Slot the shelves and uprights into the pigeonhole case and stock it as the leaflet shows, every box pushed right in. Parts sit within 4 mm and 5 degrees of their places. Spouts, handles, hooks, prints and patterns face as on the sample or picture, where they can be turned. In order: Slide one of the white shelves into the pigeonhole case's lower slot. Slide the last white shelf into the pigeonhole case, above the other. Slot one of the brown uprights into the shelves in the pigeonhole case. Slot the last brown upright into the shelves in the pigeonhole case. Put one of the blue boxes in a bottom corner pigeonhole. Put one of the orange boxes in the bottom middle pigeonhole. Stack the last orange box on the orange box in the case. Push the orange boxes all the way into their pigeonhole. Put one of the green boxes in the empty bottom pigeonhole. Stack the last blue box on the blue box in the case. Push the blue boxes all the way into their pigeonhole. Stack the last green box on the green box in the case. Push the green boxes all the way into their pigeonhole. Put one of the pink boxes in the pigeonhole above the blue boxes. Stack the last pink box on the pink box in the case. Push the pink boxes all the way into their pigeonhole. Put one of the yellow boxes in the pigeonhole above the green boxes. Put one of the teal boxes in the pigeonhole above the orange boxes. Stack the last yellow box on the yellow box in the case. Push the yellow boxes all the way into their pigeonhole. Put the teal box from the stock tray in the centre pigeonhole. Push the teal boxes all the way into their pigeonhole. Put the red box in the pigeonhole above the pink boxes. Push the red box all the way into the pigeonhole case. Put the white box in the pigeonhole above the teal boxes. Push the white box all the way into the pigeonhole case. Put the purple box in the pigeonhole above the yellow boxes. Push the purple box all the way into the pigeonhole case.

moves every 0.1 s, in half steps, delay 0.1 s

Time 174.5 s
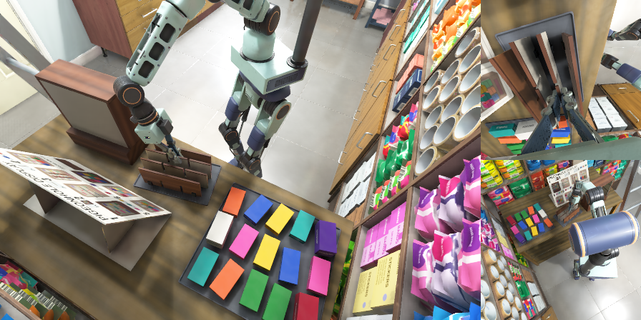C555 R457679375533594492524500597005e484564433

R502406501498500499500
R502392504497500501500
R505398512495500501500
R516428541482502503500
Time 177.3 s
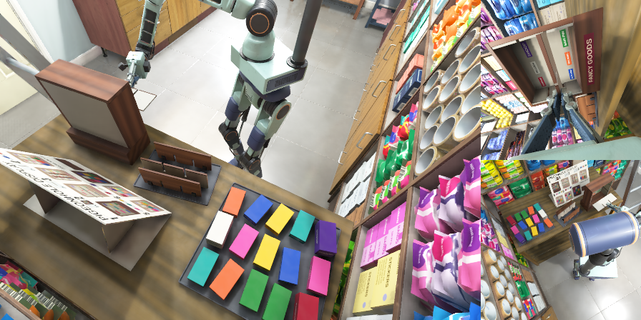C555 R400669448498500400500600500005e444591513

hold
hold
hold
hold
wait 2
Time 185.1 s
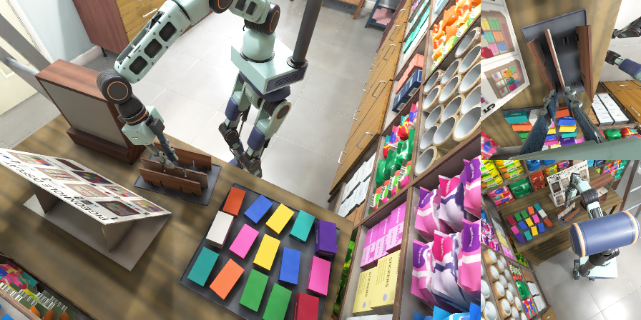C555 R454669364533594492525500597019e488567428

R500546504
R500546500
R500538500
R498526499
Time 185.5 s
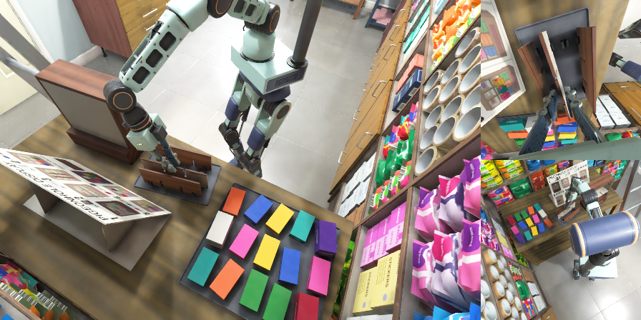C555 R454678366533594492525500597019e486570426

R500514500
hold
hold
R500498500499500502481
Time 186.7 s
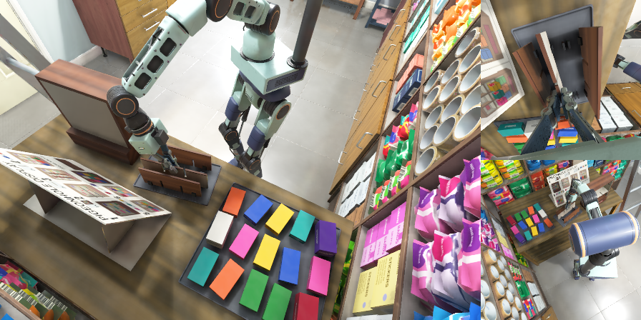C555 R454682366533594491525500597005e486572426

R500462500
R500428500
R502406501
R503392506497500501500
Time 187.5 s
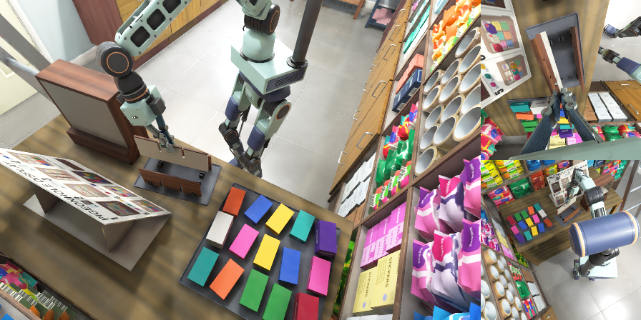C555 R456654369531594485525507597005e493552437

R532490601467502509500
R523496608466502511500e537432609
R515498610466502511500
R502498614466500511500
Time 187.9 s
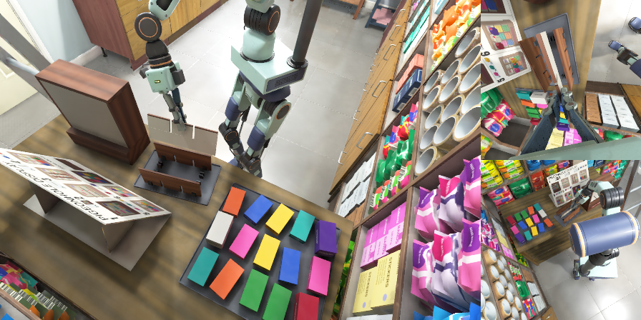C555 R463651390522589460525534591005e502533461

R489500611466500511500
R477502609465500510500
R466500603466500511500
R452500597465500512500
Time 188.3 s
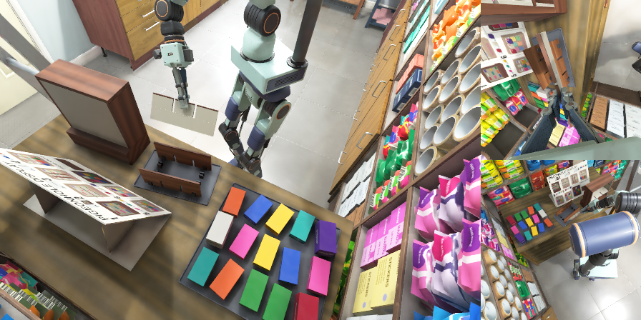C555 R461650414514576437523559577005e503528478

R442502593465500512500
R430502587464502511500
R422502580464502511500
R415502571465502512500
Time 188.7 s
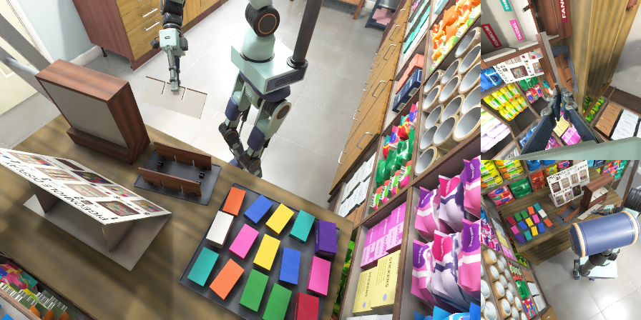C555 R449650434507558419518579558005e488533484

R408500565465502512500
R401500552464502511500
R397500543464502511500
R395500527464504511500e421594542
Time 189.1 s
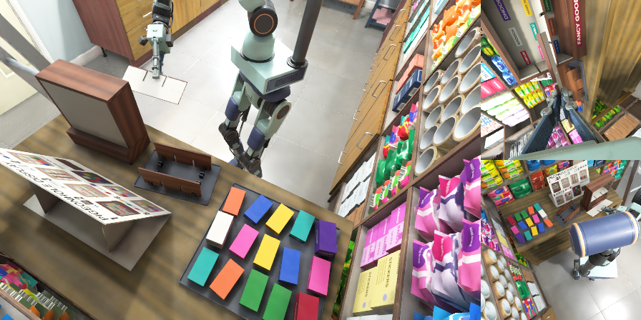C555 R430650449503534406511593534005e465549494

R391498514464504511500
R402498490466504511500
R425498471472506509500
R453498462481506505500
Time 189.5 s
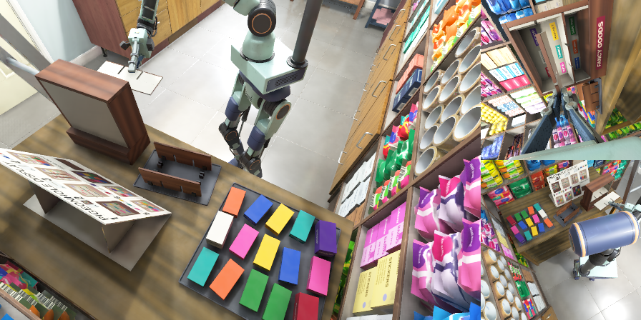C555 R407651452500508400503600508005e450569502

R478498466
R490498478
R499498490500500500500
hold
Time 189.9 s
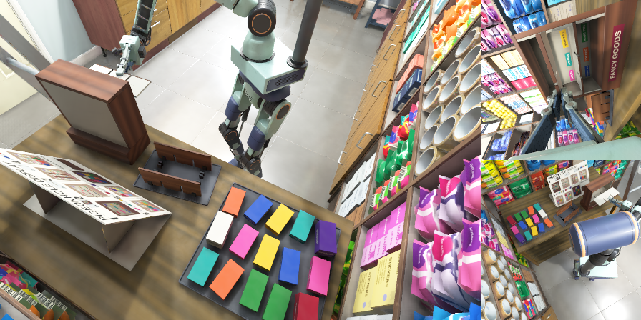C555 R400650446497500400501600500005e447575502

hold
hold
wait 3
R498498492
R495498485
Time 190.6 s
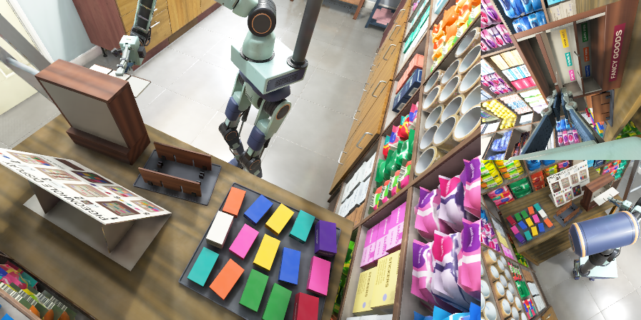C555 R400650446497500400501600500005e447575502

R493498480499500502500
R494500483
R496500484
R495498485
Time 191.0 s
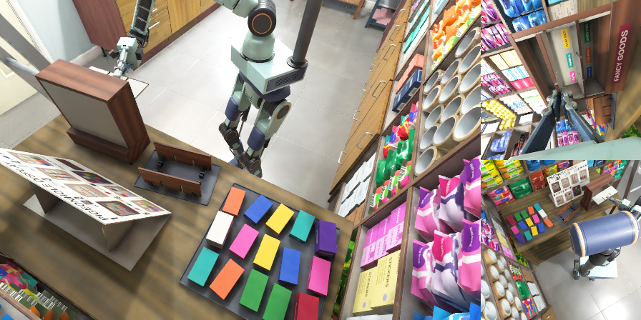C555 R399650442497499400500600499005e447576500

R495498485
R496498486
hold
hold
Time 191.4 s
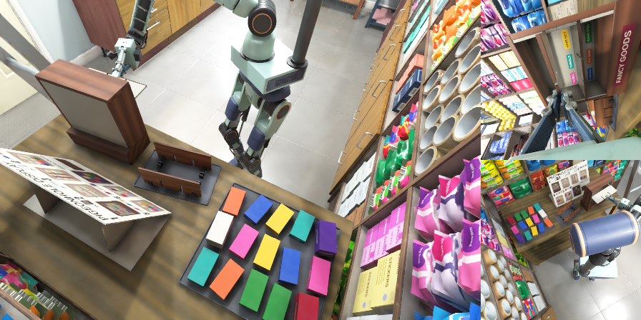C555 R398650440497500400500600500005e447576499

hold
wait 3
R495500481
R488500465
R484498452
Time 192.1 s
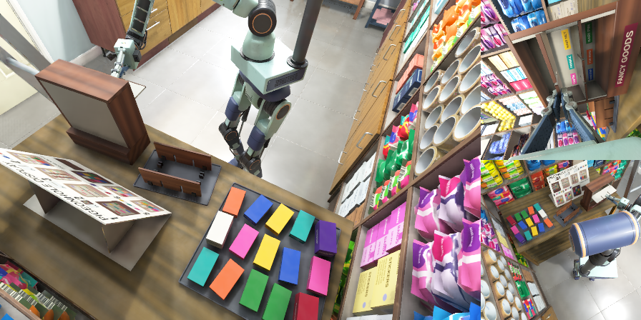C555 R397650438498500400500600500005e447576499

R480498442e496508467
R480498438
R479498440
R483498449
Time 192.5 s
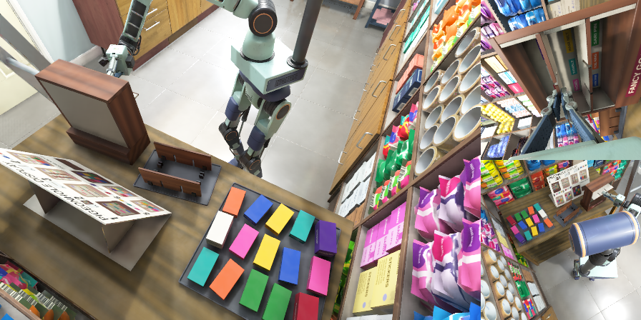C555 R393650427498500400500600500005e446578493

R486498460
R493498475
R496498486
hold
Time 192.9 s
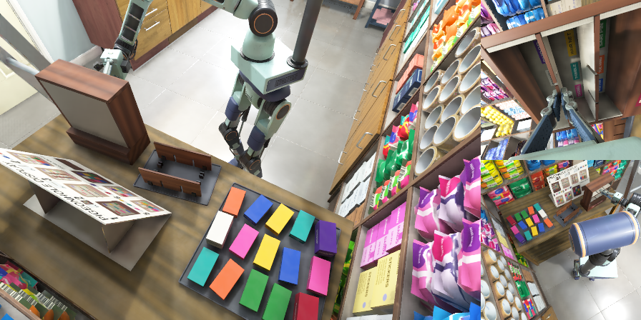C555 R390650421497500400500600500005e445579490

hold
R500498493
hold
R500498493498498499513
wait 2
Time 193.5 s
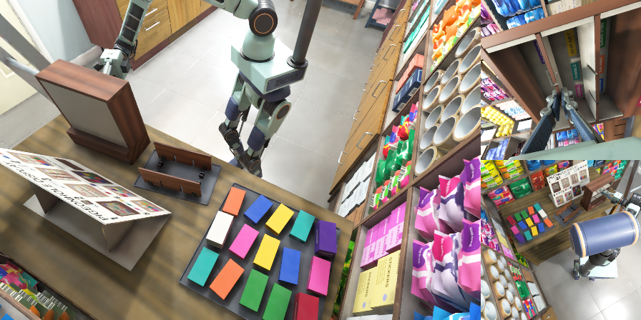C555 R390650420497499400500600499010e445579490

hold
R500500504
R506500517
R513502533502500501500
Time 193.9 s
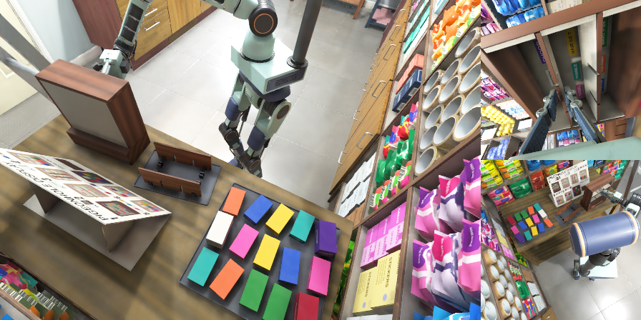C555 R390650420498499400500600499019e445580490

R527502553509502501500
R545506558517502498500
R561508539525502496500
R570514510534502497500
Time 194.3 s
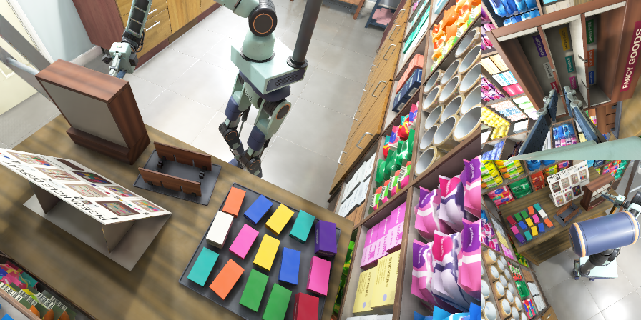C555 R398651431496508400501600508019e448573493

R574518487540504495500e560414456
R574518480540504495500e566418450
R571518476538502494500
R570518471538502494500
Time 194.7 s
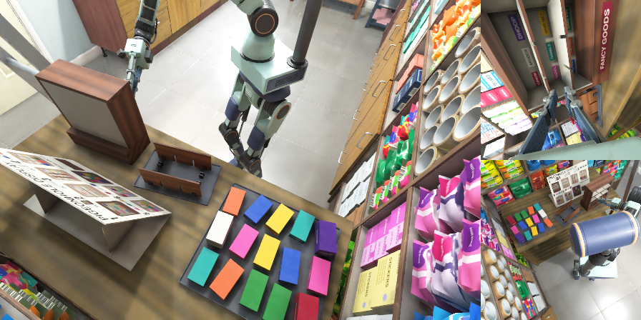C555 R413654428493535407506594535019e460555486

R568516465540504495500
R566516462540504495500
R562516460538504494500
R560518456539504492500
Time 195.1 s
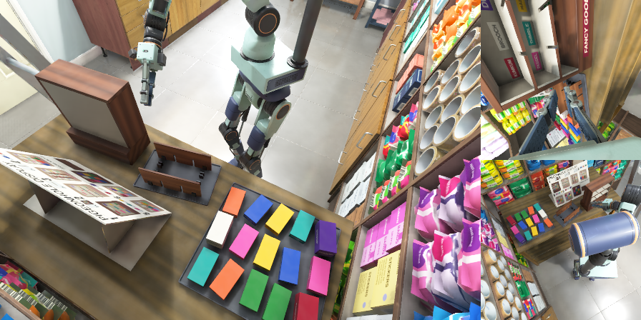C555 R428658421493560421511580560019e477541477

R558516450541504493500
R557516449540502495500
R550514448538504494500
R548514444538504494500
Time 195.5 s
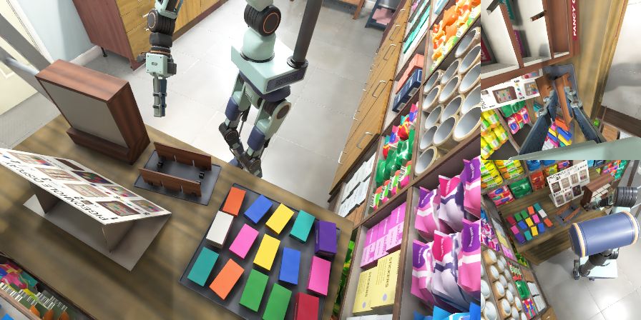C555 R441662410494581442516558580019e492534470

R545514441540504495500
R545514438538506494500e557516417
R543514437538506494500
R543514437540506495500
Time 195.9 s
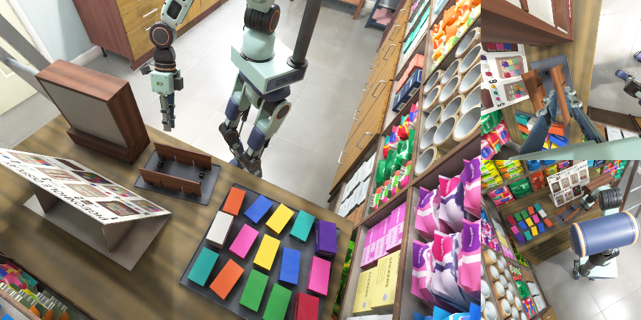C555 R450664397496594467520533592019e503535457

R539514439539506497500
R535512444536504498500
R526508455527504497500
R517506470517504498500
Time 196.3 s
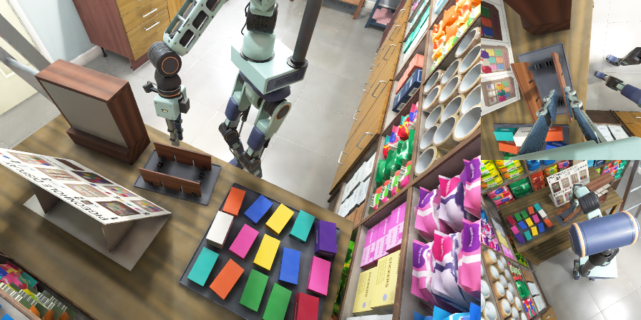C555 R457667384498600495523506597019e514545437

R507502488508502498500
hold
R500500500
hold
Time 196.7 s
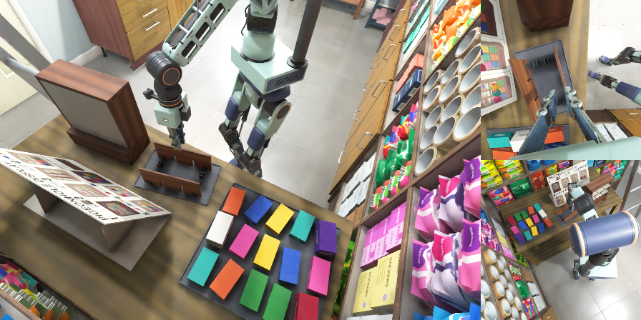C555 R459667382500600501525500597019e515549431

hold
hold
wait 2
R500508507
R502518513
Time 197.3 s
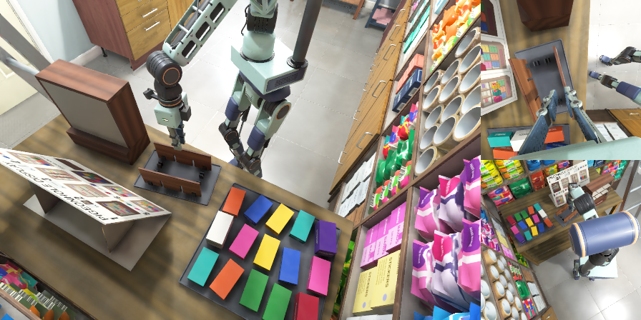C555 R459667382500600500525500597019e515549431

R504530514
R501538510
R501544505
R500544500
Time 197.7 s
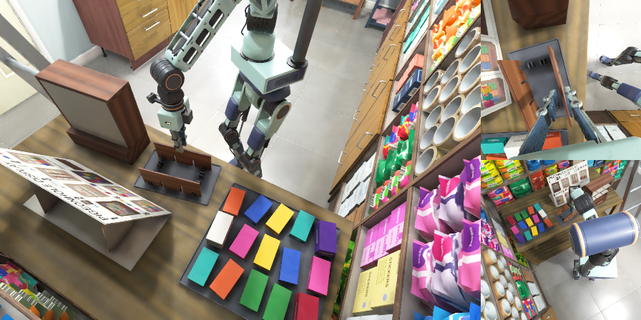C555 R459674384500600500525500597019e514550430

R500538500
R500526500
R500514500
R500504500
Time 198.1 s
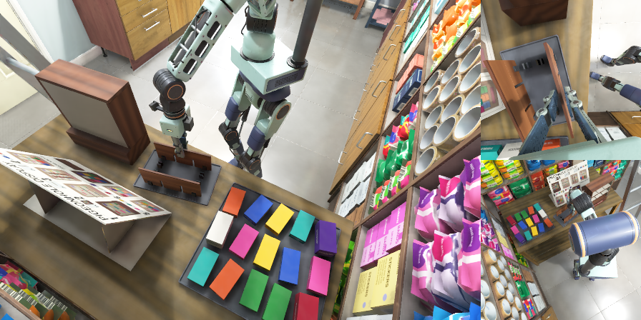C555 R460682384500600500525500597019e512554427

hold
R500498500498500499481
hold
R500500500500500500500
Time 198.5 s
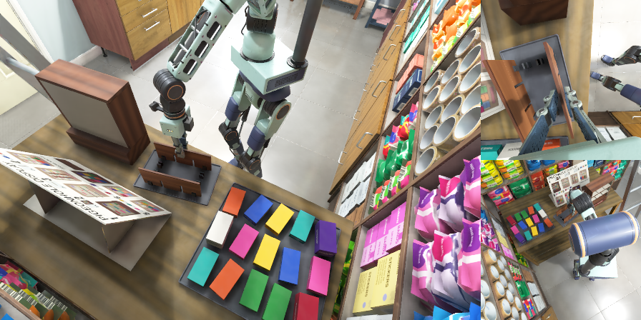C555 R460682384500600499525501597014e512554427

hold
R500500500
hold
hold
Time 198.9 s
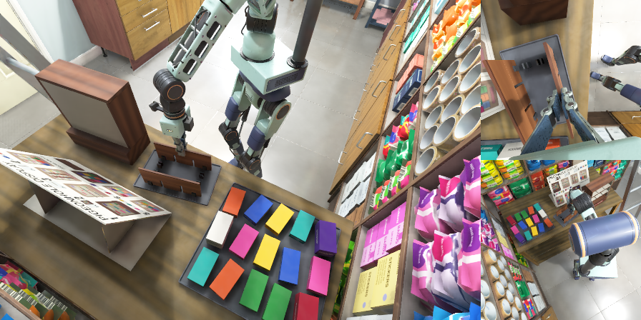C555 R460682384500600500525500597005e512554427

hold
R500484500
R500462500
R500430500
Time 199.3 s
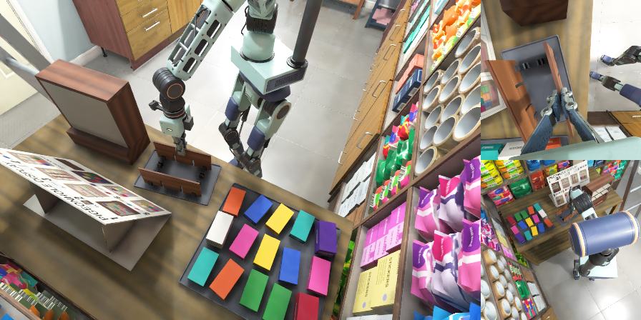C555 R459679384500600500525500597004e512553428

R502406501e524462534
R501394503498502499500e523458541
R500402507495504497500e512460544
R492432523486512492500
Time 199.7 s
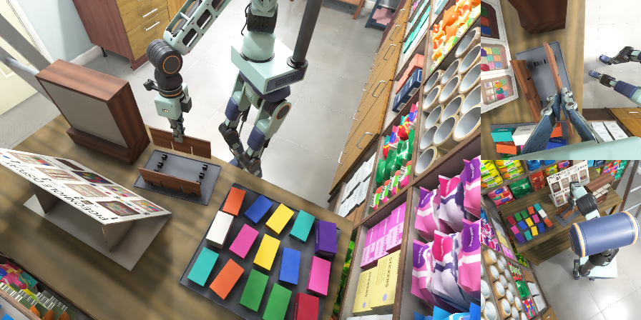C555 R460659384500600498526502597004e516545435

R487466539477518487500
R484486548474522485500
R484490548474524485500
R483492550474524485500
